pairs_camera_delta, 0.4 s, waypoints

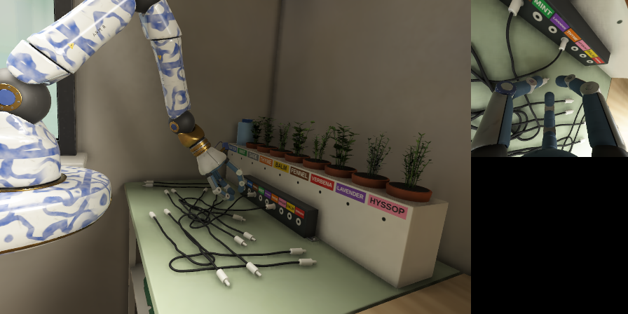R -5 103 799, 58 80 16, 36 -7 -93, 26, tips 0 -21 147, 18 10 147, -18 10 147. Base. Camera 321, 8 -98 -17

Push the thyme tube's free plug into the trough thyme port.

position x=-26 y=+28 z=+2 rotation rx=+0.0 ry=+13.6 rz=+12.6 grip=+1 thumb thumb_x=+0 thumb_y=-1 thumb_z=+0 index index_x=+1 index_y=+0 index_z=+0 middle middle_x=+0 middle_y=+0 middle_z=-1 | base forward=+0 left=+0 turn_left=+0.0
